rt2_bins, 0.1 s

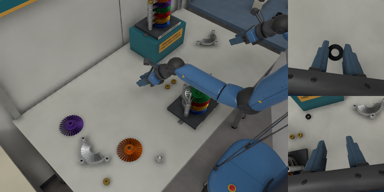R 449 -107 244, 70 0 -72, -4 -100 -3, 42. L 679 293 108, 66 23 -71, 34 -94 1, 30. Base. Camera 118 867 1004, 43 -45 -78, -73 -68 -1

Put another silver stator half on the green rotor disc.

0 134 121 122 150 136 104 161 118 124 141 128 128 126 254 128 128 128
